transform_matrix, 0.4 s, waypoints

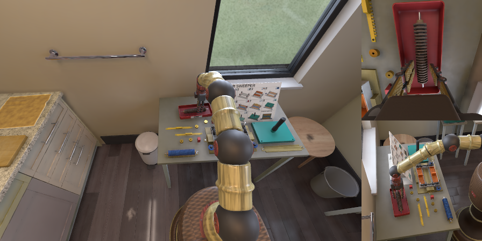R 787 -185 48, 0 0 -100, 99 -13 0, 46. Base. Camera 55 169 951, 58 -16 -80, -27 -96 0
matrix: 0.132 0.991 0.002 0.787 0.991 -0.132 -0.003 -0.185 -0.003 0.003 -1.000 0.048; gripper: 0.046
base: 0.000 0.000 0.000

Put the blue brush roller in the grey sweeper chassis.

matrix: 0.141 0.990 0.001 0.759 0.990 -0.141 -0.002 -0.168 -0.001 0.001 -1.000 0.100; gripper: 0.054
